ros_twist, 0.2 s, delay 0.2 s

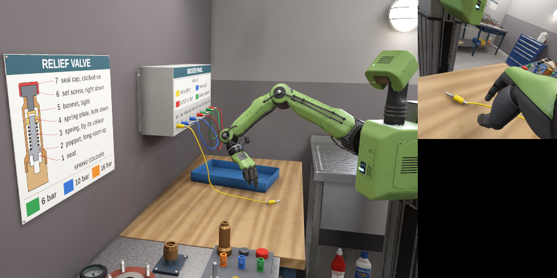R 413 -346 87, -24 7 -97, -21 97 12, 17, tips 15 25 124, 15 70 126, 6 44 74, -10 40 66. Base. Camera 801 1068 599, -14 -97 -22, -99 14 1

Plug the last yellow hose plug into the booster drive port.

twist: {linear: {x: -0.100, y: 0.037, z: -0.061}, angular: {x: -0.10, y: 0.56, z: -0.32}}
gripper: {position: 0.017}
thumb: {thumb_x: 0.000, thumb_y: 0.000, thumb_z: 0.000}
index: {index_x: 0.000, index_y: 0.000, index_z: 0.000}
middle: {middle_x: 0.000, middle_y: 0.000, middle_z: 0.000}
ring: {ring_x: 0.000, ring_y: 0.000, ring_z: 0.000}
cmd_vel: {linear: {x: 0.000, y: 0.000}, angular: {z: 0.00}}
